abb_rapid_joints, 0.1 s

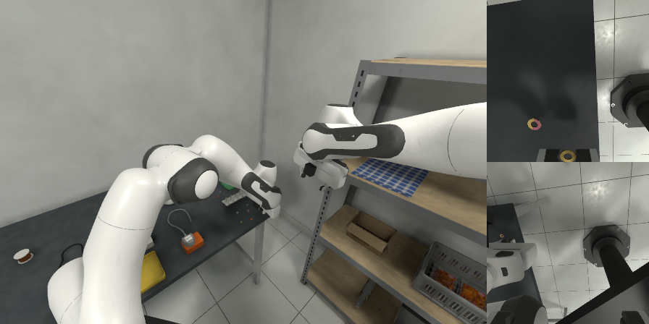R joints 21 -4 3 118 5 64 69, 548 -128 310, 0 9 -100, -73 -68 -6, 80. L joints 24 38 4 101 -9 40 -193, 651 58 32, 4 4 -100, -73 -68 -6, 12. Camera -76 17 739, 85 16 -51, 19 -98 0
T_ROB_R: MoveAbsJ [21.3,-4.0,2.6,118.0,5.4,63.9,68.7], vmax, fine, tool0;
T_ROB_R: g_MoveTo 80.0;
T_ROB_L: MoveAbsJ [24.0,37.6,3.8,101.5,-8.6,40.0,-193.3], vmax, fine, tool0;
T_ROB_L: g_MoveTo 11.7;

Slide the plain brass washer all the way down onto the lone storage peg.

T_ROB_L: MoveAbsJ [21.1,40.0,4.7,94.2,-6.8,45.0,-195.4], vmax, fine, tool0;
T_ROB_L: g_MoveTo 11.0;
